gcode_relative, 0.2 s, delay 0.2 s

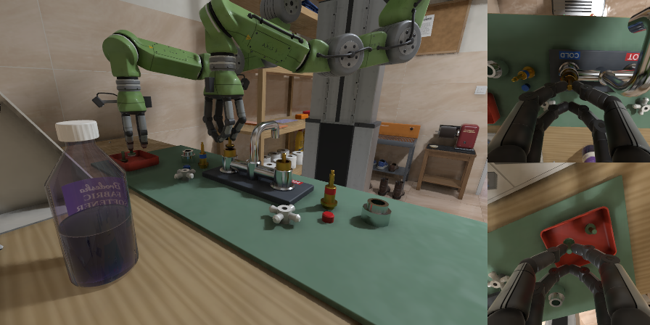R 600 -343 73, 0 0 -100, -35 -94 0, 3, tips 18 -8 147, 18 11 147, -18 5 145, -18 -5 145. L 506 -77 118, 0 0 -100, 1 100 0, 3, tips 19 11 146, 18 -8 146, -18 -5 145, -18 5 145. Base. Camera 911 328 228, -73 -62 -30, -65 76 0

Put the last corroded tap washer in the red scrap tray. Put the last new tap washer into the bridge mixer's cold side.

T1 G91 G1 X-0.2 Y-0.4 Z-4.9 A0.0 B0.0 C0.0 S0.0
T2 G91 G1 X0.1 Y0.6 Z-2.6 A0.0 B0.0 C0.0 S0.0
